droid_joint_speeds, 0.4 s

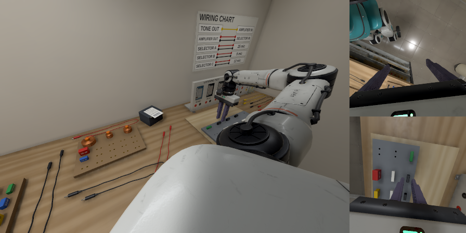R joints 68 121 -87 77 -75 78 -101, 108 -741 930, 0 0 -100, 82 -57 0, 26. L joints 144 77 -102 125 125 -115 55, 270 330 1143, 0 0 -100, 0 100 0, 128. Torso joints 369. Base. Head -64 35. Camera 108 -79 1356, 36 -74 -57, -90 -44 0

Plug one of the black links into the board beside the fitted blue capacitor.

[0.03, -0.06, -0.19, -0.02, 0.02, -0.17, -0.01, 0.80, 0.00, 0.00, 0.00, 0.00, 0.00, 0.00, 0.00, 0.00, 0.000, 0.000, 0.000, 0.000, 0.00, 0.00]
